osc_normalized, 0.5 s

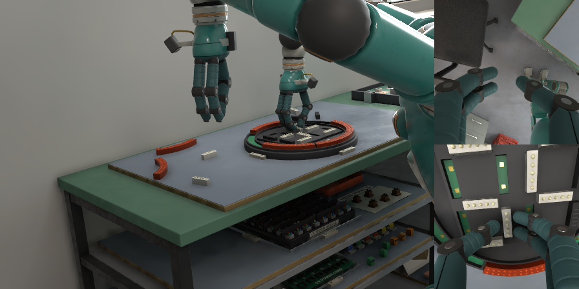R 456 -246 58, 1 6 -100, 54 84 5, 17, tips 0 -18 145, 12 17 147, -12 17 146. L 450 345 239, 1 5 -100, 0 -100 -5, 24, tips 0 21 145, 12 -20 146, -12 -20 146. Base. Camera 85 1278 463, 35 -89 -27, -93 -34 -9

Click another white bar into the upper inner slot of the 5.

[-0.056, -0.081, 0.058, -0.200, 0.083, 0.038, 0.71, 0.000, 0.003, -0.001, 0.000, 0.000, 0.000, 0.000, 0.000, 0.000, 0.000, 0.000, 0.000, 0.000, 0.000, 0.000, 0.63, 0.000, 0.000, 0.000, 0.000, 0.000, 0.000, 0.000, 0.000, 0.000, 0.000, 0.000, 0.000]
